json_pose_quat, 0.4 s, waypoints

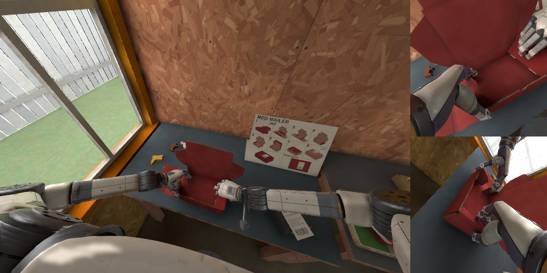R 408 1 56, 29 2 -96, 10 99 5, 32, tips 15 27 124, 21 71 126, 4 77 125, -12 69 121, -28 68 109. L 392 214 59, -5 -35 -93, -99 15 0, 96, tips 16 10 123, 21 -105 125, 5 -108 125, -13 -106 122, -28 -104 103. Camera 126 22 748, 67 20 -72, 28 -96 0
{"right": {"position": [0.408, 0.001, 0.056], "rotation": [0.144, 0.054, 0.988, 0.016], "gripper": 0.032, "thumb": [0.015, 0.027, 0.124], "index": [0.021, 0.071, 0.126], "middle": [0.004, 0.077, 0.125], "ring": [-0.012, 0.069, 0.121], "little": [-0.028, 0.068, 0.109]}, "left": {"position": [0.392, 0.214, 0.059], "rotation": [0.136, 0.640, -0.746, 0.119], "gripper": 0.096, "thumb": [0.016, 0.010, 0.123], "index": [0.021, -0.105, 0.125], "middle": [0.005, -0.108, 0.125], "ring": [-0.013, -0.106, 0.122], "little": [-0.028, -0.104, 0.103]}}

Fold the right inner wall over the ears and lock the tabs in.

{"right": {"position": [0.415, -0.001, 0.052], "rotation": [0.286, 0.019, 0.957, 0.045], "gripper": 0.013, "thumb": [0.016, 0.035, 0.122], "index": [0.021, 0.061, 0.124], "middle": [0.004, 0.073, 0.124], "ring": [-0.012, 0.068, 0.121]}, "left": {"position": [0.390, 0.214, 0.054], "rotation": [0.150, 0.640, -0.745, 0.117], "gripper": 0.086, "thumb": [0.013, 0.007, 0.124], "middle": [-0.009, -0.091, 0.126], "ring": [0.007, -0.114, 0.117], "little": [-0.028, -0.105, 0.102]}}
